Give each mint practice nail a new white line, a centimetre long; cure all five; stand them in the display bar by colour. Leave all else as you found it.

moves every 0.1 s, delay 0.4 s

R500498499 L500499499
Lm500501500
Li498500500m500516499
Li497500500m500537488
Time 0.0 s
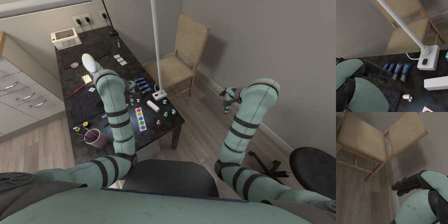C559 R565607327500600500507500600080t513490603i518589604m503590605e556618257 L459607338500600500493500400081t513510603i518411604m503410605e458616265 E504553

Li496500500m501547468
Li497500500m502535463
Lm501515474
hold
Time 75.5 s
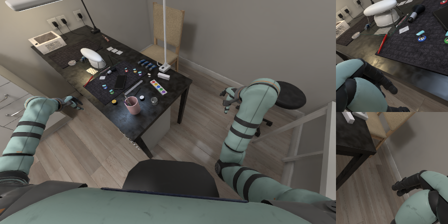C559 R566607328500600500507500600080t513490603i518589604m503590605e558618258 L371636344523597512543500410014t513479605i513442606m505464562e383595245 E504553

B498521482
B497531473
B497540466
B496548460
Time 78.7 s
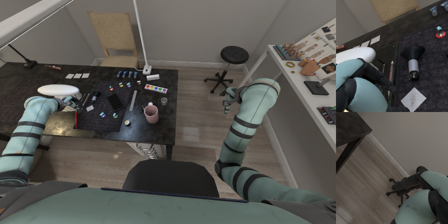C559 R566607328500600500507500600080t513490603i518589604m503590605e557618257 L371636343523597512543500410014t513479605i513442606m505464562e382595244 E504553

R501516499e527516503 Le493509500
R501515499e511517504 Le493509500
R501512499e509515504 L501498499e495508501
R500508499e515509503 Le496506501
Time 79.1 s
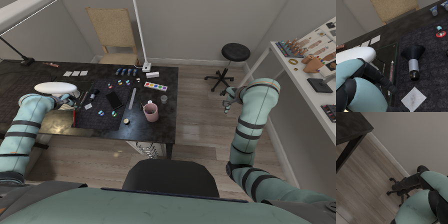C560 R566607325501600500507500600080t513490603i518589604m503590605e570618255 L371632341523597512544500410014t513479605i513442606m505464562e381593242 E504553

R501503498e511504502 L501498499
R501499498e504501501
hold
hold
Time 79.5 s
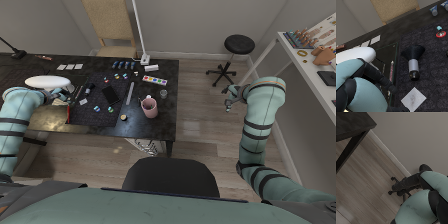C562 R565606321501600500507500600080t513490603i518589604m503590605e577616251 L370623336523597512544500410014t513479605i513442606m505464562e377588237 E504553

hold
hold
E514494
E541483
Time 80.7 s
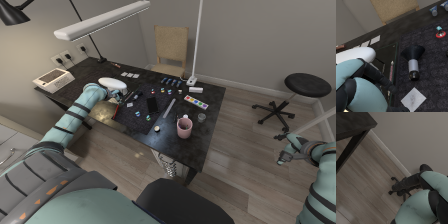C550 R597609280500600500550500586080t513490603i518589604m503590605e580619211 L429625379526597500499500400014t513479605i513442606m505464562e391591287 E531542

hold
hold
hold
hold
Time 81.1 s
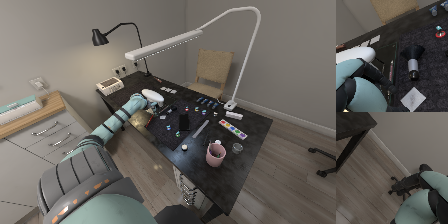C542 R607611252500600500571500571080t513490603i518589604m503590605e573622190 L470628391525597493474500404014t513479605i513442606m505464562e409593312 E546535

hold
Lt500502500i500497500m500500503
Lt500511501i500487501m499497516
Lt500522501i502478501m498481535
Lt500525499i506475499m497455538
Lt500521497i505483497m500455524
Li505491498m502469508
Lm502483501
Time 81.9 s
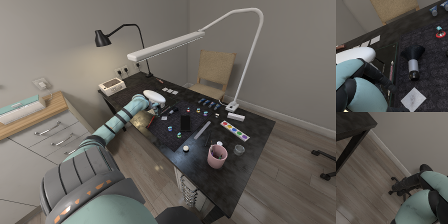C541 R607611251500600500571500570080t513490603i518589604m503590605e572622189 L471628391525597493473500404019t513482605i513437606m505464567e410594312 E546535

hold
hold
hold
hold
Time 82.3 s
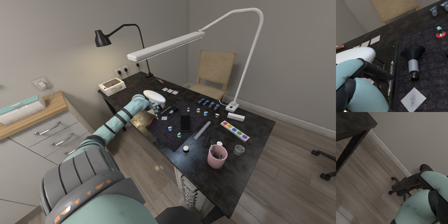C541 R607611251500600500571500570080t513490603i518589604m503590605e572622189 L471628391525597493473500404080t513509604i518414605m504419605e410594312 E546535

hold
L496498499500492501500t500490501i500507501m501505499
L493498498499485503500t500485501i500513501m501510499
L493499498498483503500t500485501i500514501m500511500
L493498498498482503500t500487500i500511500m500512500
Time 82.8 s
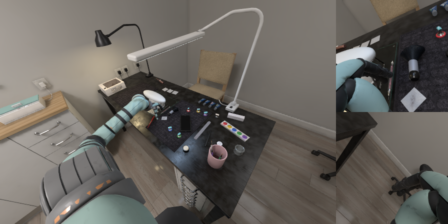C541 R607612251500600500571500570080t513490603i518589604m503590605e572622189 L471628391525597493473500404081t513511603i520411604m505410606e410594312 E546535

L492498498499482503500t500487500i500511500m500512500
L492498498499482503500t500487500i500511500m500512500
L493498499498482503500t500488500i500511500m500512500
L493498499498483504500t500490500i500512500m500512500
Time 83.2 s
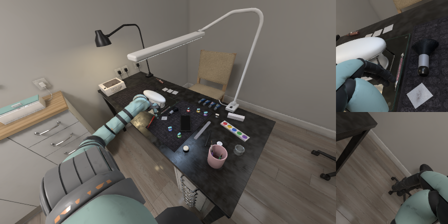C541 R607611251500600500571500570080t513490603i518589604m503590605e572622189 L468628391523597496494498400060t513496604i520425606m505421605e410594312 E546535

L493499498499483504500t500496500i500506500m500512500
L493498498499483503500t500498500i500505500m500505500
L493498498498482503500t500501500m500500499
L493499498498482503500t500497499i500504499m500500499
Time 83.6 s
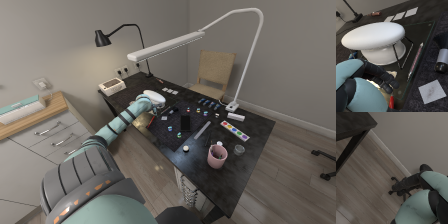C541 R607611251500600500571500570080t513490603i518589604m503590605e572622189 L465628391519598500522495403031t513481604i520439606m506436605e411595313 E546535

L493499499499483504500t500499500i500501500m500502500
L493498499499483504500t500498499i500502499m500501500
L493498498498482503500t500498500
L493499498498482503500t500499500i500499500m500501500
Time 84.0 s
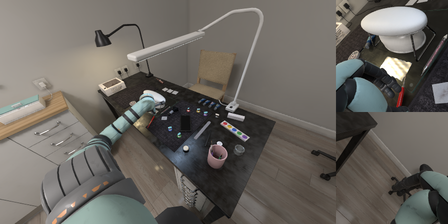C541 R607611251500600500571500570080t513490603i518589604m503590605e572622189 L461628391514599502548495412021t513478604i520445606m506443605e415596315 E546535

L493499499498483503500t500499500i500500501m500501500
L493498499498483504500t500499500i500501500
L493498499499482504500t500498500m500501500
L493499499499482503500t500500501i500499500
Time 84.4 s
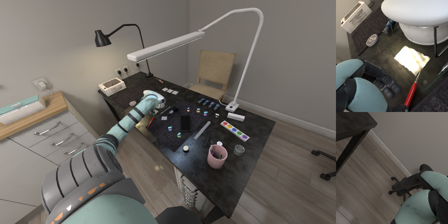C541 R607612251500600499571500570080t513490603i518589604m503590605e572622189 L458628391510599503567495426017t513476604i520447605m506444605e421599317 E546535

L493498499498482503500
L493498499498484503500t500501500e533512502
L496499498499490503500
hold
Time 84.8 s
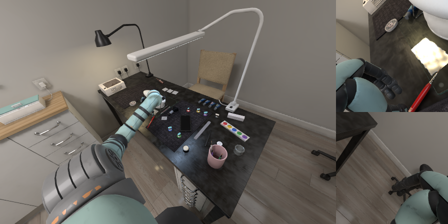C541 R607612251500600499571500570080t513490603i518589604m503590605e572622189 L454628391504600502586498450015t513474604i520448605m505445605e430603319 E546535

hold
hold
L502506504
L504515510501499500500e501494506
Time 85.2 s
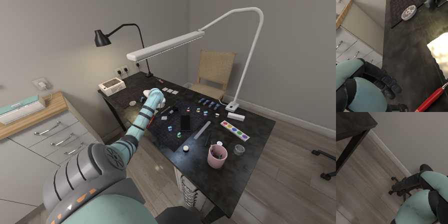C542 R606611251500600500571500570080t513490603i518589604m503590605e572622189 L452628391500600500595500467016t513475604i520446605m505446605e441607319 E546535

L504520511
L503520510
L501517505
L500513501501500499500
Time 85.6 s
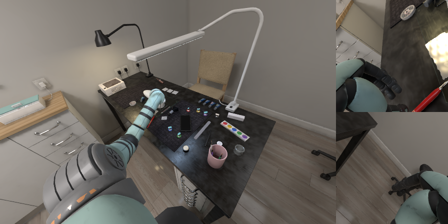C541 R607611251500600500571500570080t513490603i518589604m503590605e572622189 L452631392499600500595500468017t513475604i520446605m505446605e441606320 E546535

L500508499
L500505499
hold
hold
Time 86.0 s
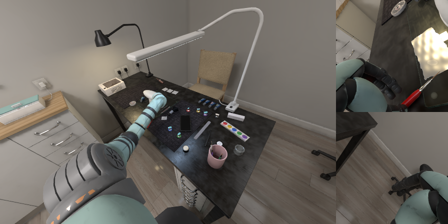C542 R607611251500600499571500570080t513490603i518589604m503590605e572622189 L453640396500600500595500468017t513475604i520446605m505446605e441604322 E546535

hold
L500499498
hold
hold
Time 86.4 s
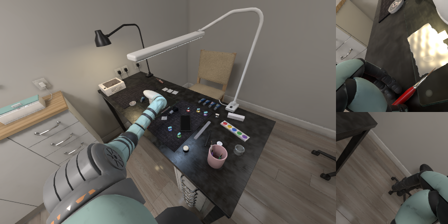C542 R607611251500600500571500570080t513490603i518589604m503590605e572622189 L453643396500600501595500469017t513475604i520446605m505446605e441604322 E546535

L500499499
hold
L500498499t500496500i500505500m500504500
L500497499
